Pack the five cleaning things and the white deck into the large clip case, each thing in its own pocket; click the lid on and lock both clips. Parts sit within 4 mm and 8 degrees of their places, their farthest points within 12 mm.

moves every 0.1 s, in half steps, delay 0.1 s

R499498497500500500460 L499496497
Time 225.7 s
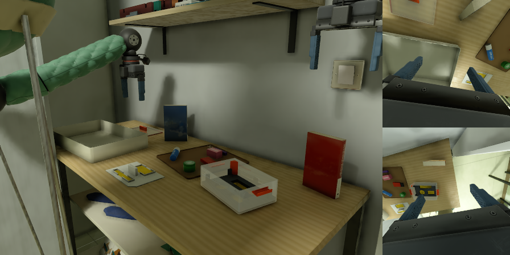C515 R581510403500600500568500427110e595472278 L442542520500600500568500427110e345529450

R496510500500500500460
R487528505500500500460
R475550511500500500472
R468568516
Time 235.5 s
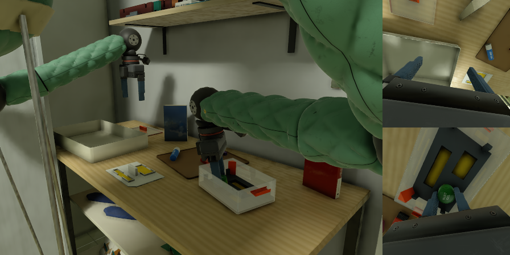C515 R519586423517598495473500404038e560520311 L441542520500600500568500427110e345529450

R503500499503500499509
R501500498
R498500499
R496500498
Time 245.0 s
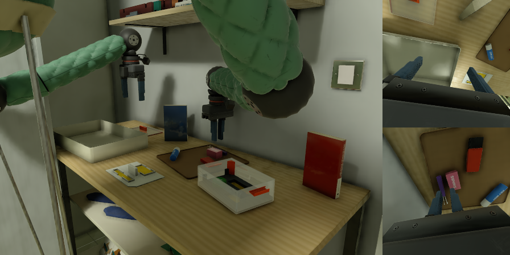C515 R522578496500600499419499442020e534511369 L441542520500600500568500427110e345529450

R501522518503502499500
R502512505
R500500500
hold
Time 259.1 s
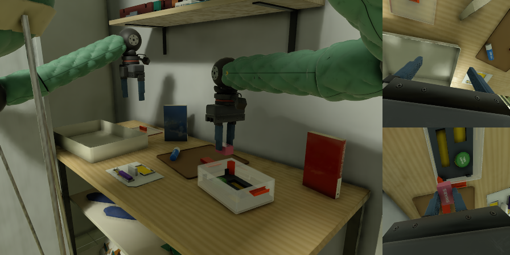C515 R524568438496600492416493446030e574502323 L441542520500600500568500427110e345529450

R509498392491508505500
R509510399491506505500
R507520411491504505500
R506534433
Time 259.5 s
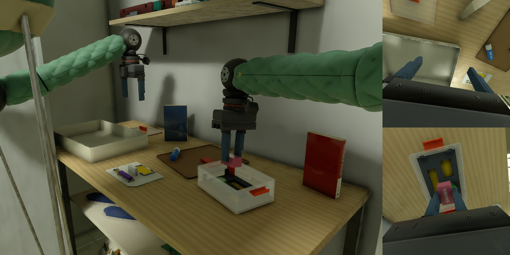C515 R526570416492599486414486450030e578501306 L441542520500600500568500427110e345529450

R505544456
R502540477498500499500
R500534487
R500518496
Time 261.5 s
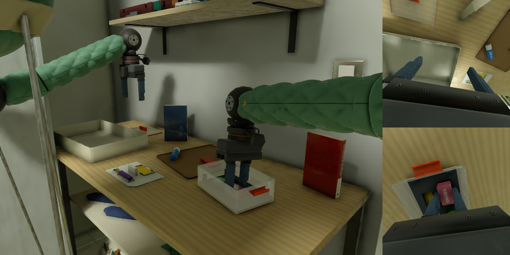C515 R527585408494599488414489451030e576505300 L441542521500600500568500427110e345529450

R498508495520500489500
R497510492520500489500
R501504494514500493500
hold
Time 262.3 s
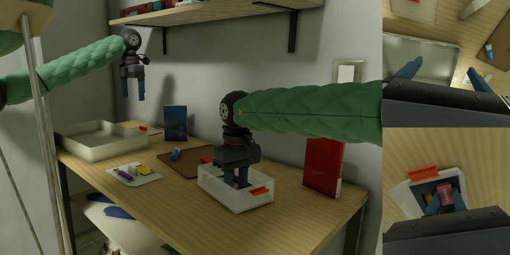C515 R527587408500600500413500450030e576506294 L441542520500600500568500427110e345529450

R499500497
hold
hold
R499500497500500500510
R499500497500500500506
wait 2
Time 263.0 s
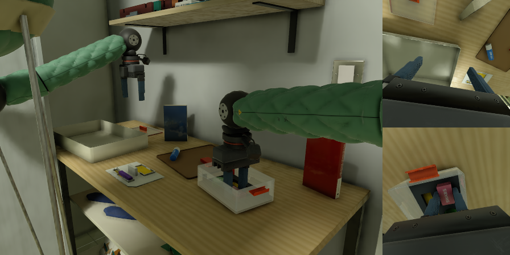C515 R527587408500600500414500450036e576506294 L441542520500600500568500427110e345529450

hold
hold
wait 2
R501476498
R501452498
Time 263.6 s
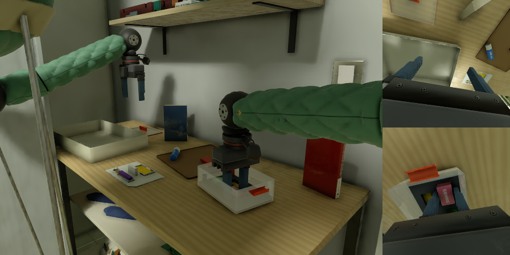C515 R526587408500600500414500450036e576506294 L441542520500600500568500427110e345529450

R495432506500502500500
R487424518
R472444547500508500500
R458472573500514500504
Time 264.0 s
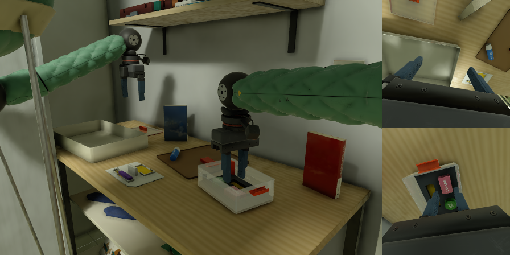C515 R524572413500600500412500453036e577503300 L441542520500600500568500427110e345529450

R449490589500520500500
R449500589500522500500
R450504585500524500500
R450502585503524499500
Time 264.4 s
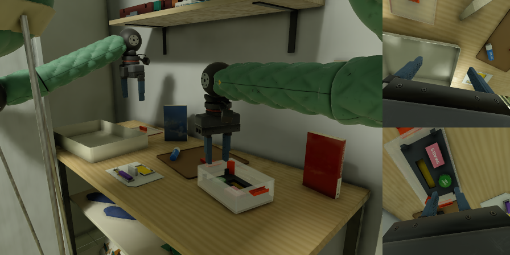C515 R514572431500600499406499465040e568510320 L441542521500600500568500427110e345529450

R450502587503524499500
R450502585500524500500
R450502587500524500500e433520588
R451502588503524499500
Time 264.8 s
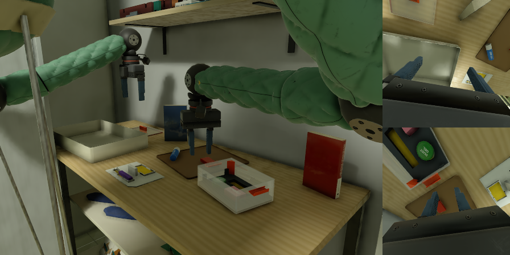C515 R502573453500600499401500486040e556514339 L441542520500600500568500427110e345529450

R450504587503524499500
R450502585501524498500
R452504581500522500500
R457508575502518501500
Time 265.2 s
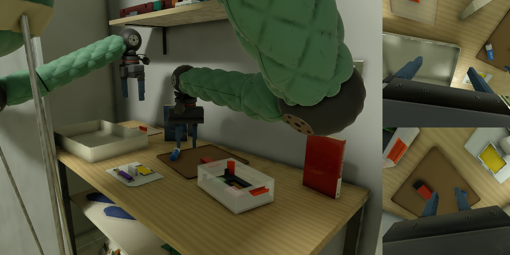C515 R492574470500600499400500502040e541515356 L441542521500600500568500427110e345529450

R465512563503512499500
R471514548503508499500e444498551
R481518531
R490520517
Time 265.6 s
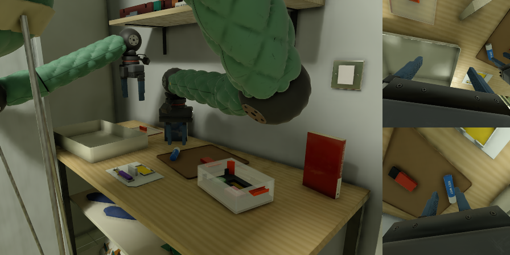C515 R484578483500600500401500510040e531515366 L441542521500600500568500427110e345529450

R495512506
hold
hold
hold
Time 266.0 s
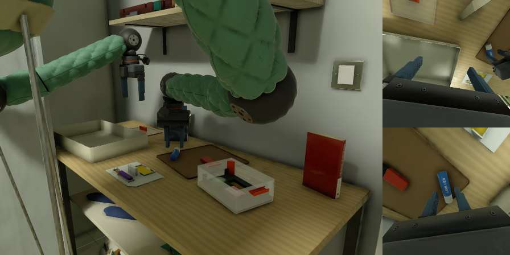C515 R484581485500600500401500510040e530515367 L441542520500600500568500427110e345529450

hold
hold
R501496498
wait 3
R499512497
R500528496
R500530496498500499500
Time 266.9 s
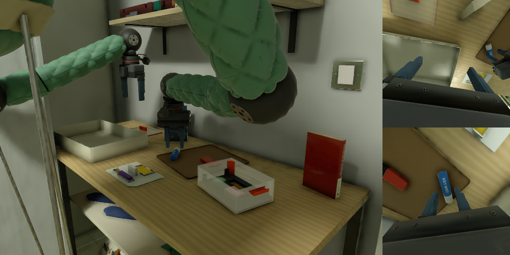C515 R484583485500600500401500510040e529516367 L441542520500600500568500427110e345529450

R499520497
R501508498
hold
R499496497
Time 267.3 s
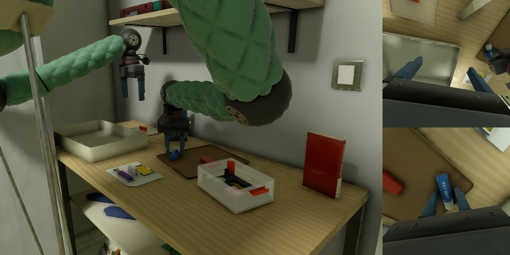C515 R484587485500600499401500510040e528516367 L441542521500600500568500427110e345529450

R499496497502500501479
hold
R501496498500500500500
hold
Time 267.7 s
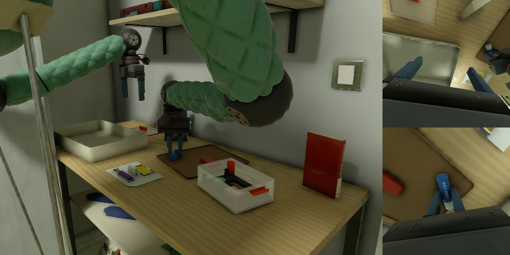C515 R484587485500600500401500510022e528516367 L441542520500600500568500427110e345529450

hold
R499496497500500500496
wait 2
R502472495500504500504
R504448491500512500500
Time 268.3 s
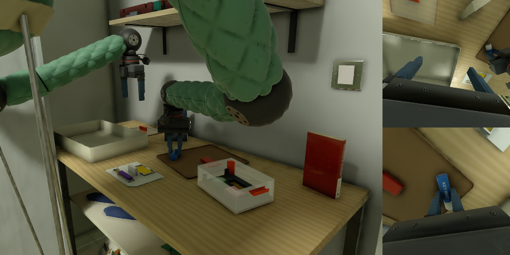C515 R484587485500600499401500511022e528516367 L441542520500600500568500427110e345529450

R514434478500532500500
R525430463500550500500e515514472
R538440451500562500500e513526457
R544460441500570500500e528516453
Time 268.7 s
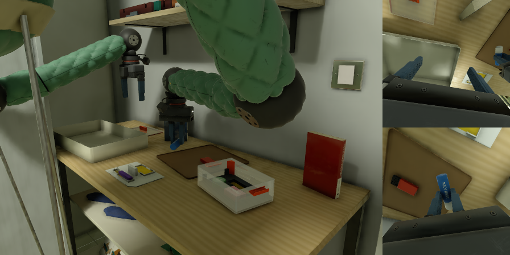C515 R489572478500600500410500544022e533519359 L441542520500600500568500427110e345529450

R547476436500572500500e538508449
R549486436500570500500e542502451
R549494435498570499500e541502448
R550494433497570501500e542498447
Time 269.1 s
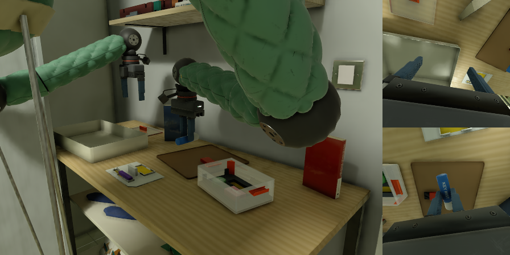C515 R498569466500600500441500580022e543521345 L441542520500600500568500427110e345529450

R548492434499570502500e538500445
R550492433500572500500e527508440
R550494433500572500500e532502440
R549492435500570500500e526502442
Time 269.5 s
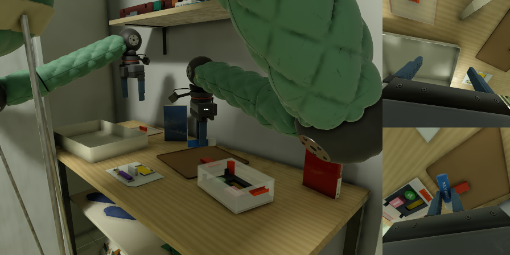C515 R511567450500600500497500600022e552522330 L441542520500600500568500427110e345529450

R549492435498570499500e526500442
R548496434498570499500e528498443
R549496435500570500500e516506437
R549504435500570500500
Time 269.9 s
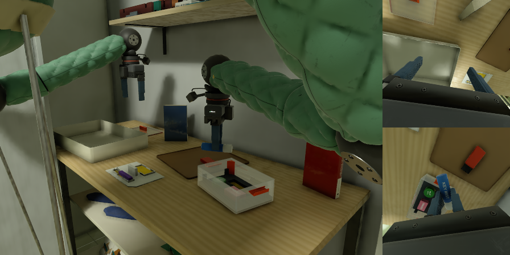C515 R520567438500600500543500590022e557522315 L441542520500600500568500427110e345529450

R547516436500568500500
R545530439500564500500
R535544452500550500500
R523552469500530500500
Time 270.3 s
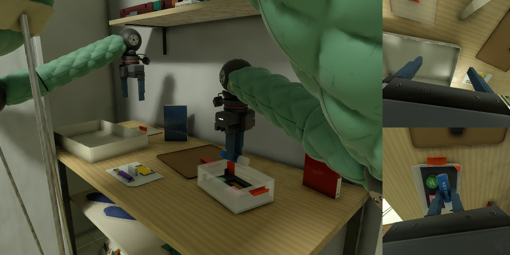C515 R531573424499600500583500556022e553528299 L441542520500600500568500427110e345529450

R512548483500514500500
R506536492501506498500
R500520496
R499504497500500500500
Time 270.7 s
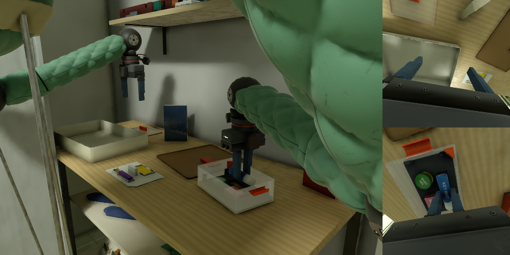C515 R533582422500600500587500550022e550531296 L441542521500600500568500427110e345529450

hold
hold
hold
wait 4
R499508497
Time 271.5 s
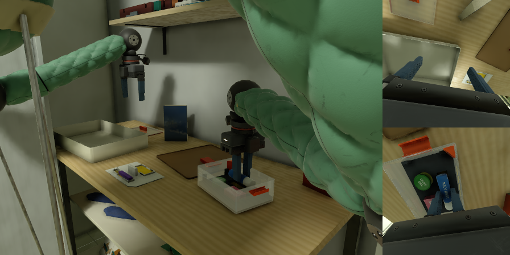C515 R533582422500600500587500550022e550531296 L441542520500600500568500427110e345529450

R498518499
R498516499
R500510500
R501510498
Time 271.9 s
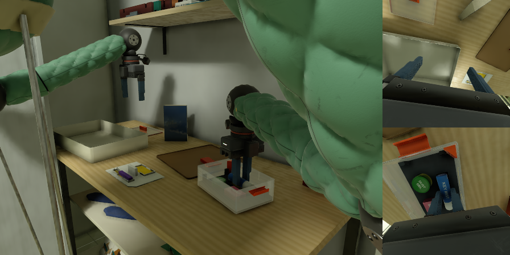C515 R532586422500600500587500550022e549531296 L441542520500600500568500427110e345529450

R501508498
R501504498
hold
hold
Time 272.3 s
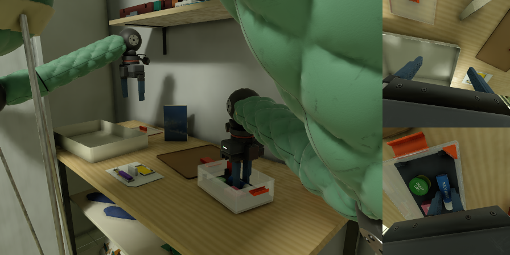C515 R533587422500600500587500550022e549532296 L441542520500600500568500427110e345529450

R500498496500500500510
R500498496500500500507
hold
hold
hold
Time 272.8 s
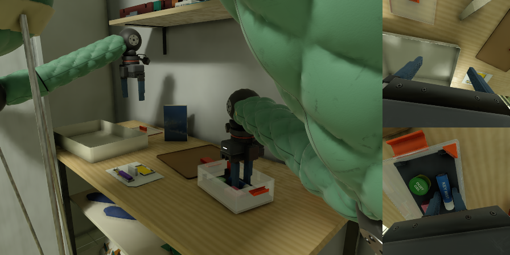C515 R533587422500600500587500550029e549532296 L441542520500600500568500427110e345529450

hold
R498474499
R500450500
R499428502
R495416511
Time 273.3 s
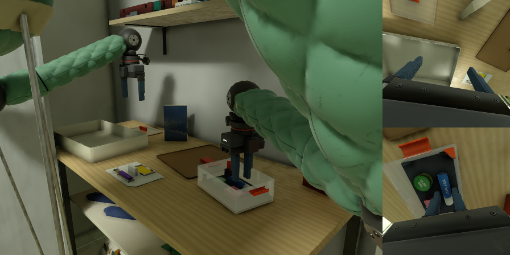C515 R532576422500600500587500550029e551530297 L441542520500600500568500427110e345529450

R483426538500502500500
R469446569500502500520e493494589
R462474588500502500500e481496604
R460494592500504500500
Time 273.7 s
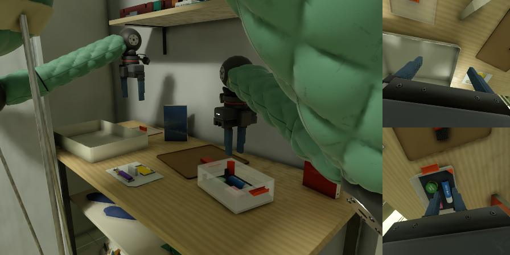C515 R527567436500600500587500549041e550529313 L441542521500600500568500427110e345529450

R459504591500504500500
R460508592
R464516585501504498500
R468522575
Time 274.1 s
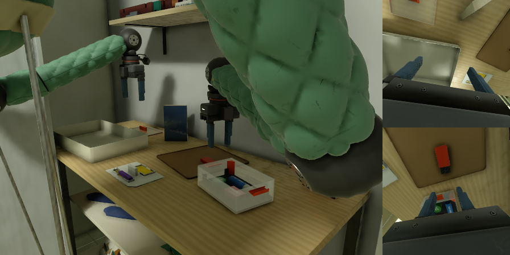C515 R518570458500600499589500546049e541528333 L441542520500600500568500427110e345529450

R473532560502502501500
R481538542
R490538522
R496532509
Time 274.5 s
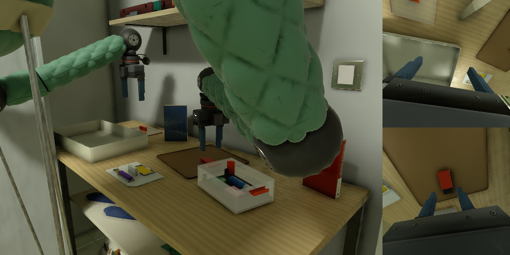C515 R514579467500600499589500545049e535528342 L441542521500600500568500427110e345529450

R501518498
hold
hold
hold
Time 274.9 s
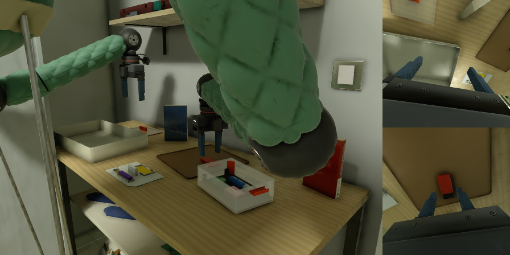C515 R514580467500600500589500546049e535529342 L441542520500600500568500427110e345529450

R499516497500502500500
R499534497
R498534495
R499524497
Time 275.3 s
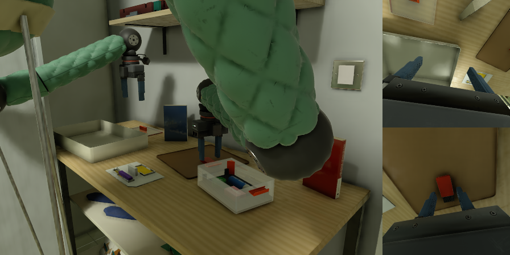C515 R514587467500600500589500545049e533530341 L441542521500600500568500427110e345529450

R501512498501500498500
hold
hold
R499496497502500501479
hold
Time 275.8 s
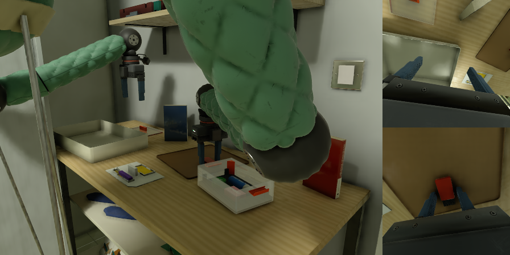C515 R514588467500600500589500545049e533530341 L441542520500600500568500427110e345529450

hold
R501496498
hold
hold
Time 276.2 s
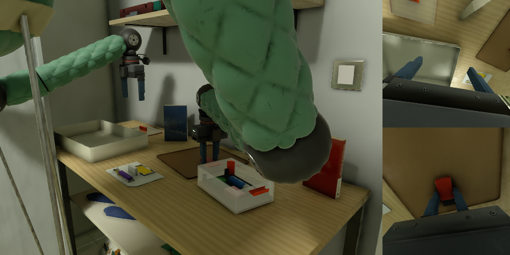C515 R514588467500600500589500545033e533530341 L441542520500600500568500427110e345529450

R499496497500500500494
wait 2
R487480494500484500500
R473466492500466500500
R467468491500450500500
R464480488500436500500
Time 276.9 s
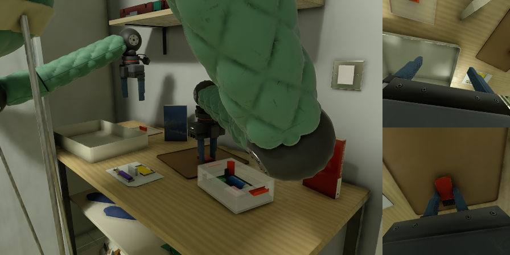C515 R509584466500600500577500564033e536528342 L441542520500600500568500427110e345529450

R466484489500430500500
R465488491500430500500
R465490491499428502500
R466490489499428502500
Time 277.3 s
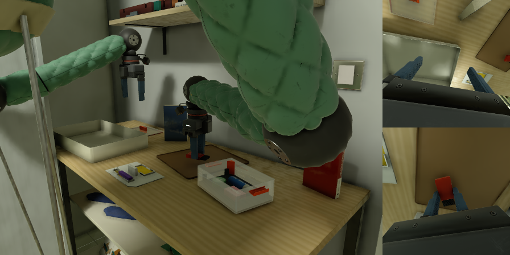C515 R502582464501600500540499592033e542523344 L441542520500600500568500427110e345529450

R466490489499428502500
R466490489500430504500
R465490491499430506500
R463492490499430506500
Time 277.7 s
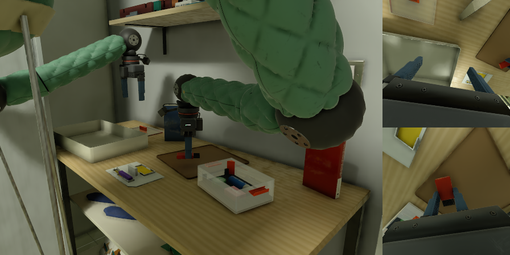C515 R495580462498600500486500599033e547517347 L441542520500600500568500427110e345529450

R463490490501430507500
R464492488503428508500
R466492489503430508500
R464492488503430508500
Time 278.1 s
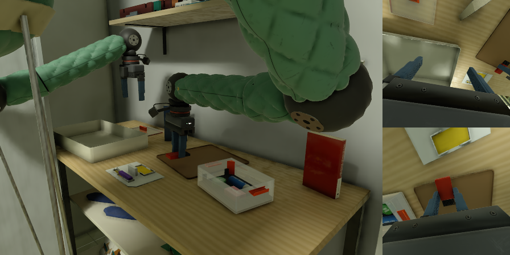C515 R487579461494600498437497578033e550512351 L441542520500600500568500427110e345529450

R463490490503428508500
R465490491505430509500
R465492491505432509500
R464492488505430509500
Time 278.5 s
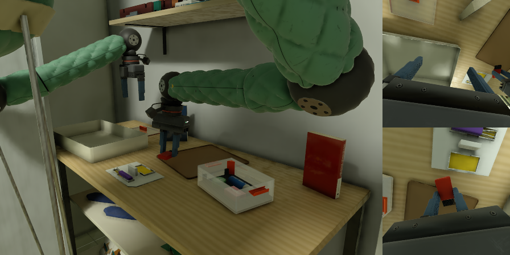C515 R478578459489599496404490528033e552507355 L441542520500600500568500427110e345529450

R463494490507428510500
R463494490509428509500
R463496490510430507500
R464496488510430507500
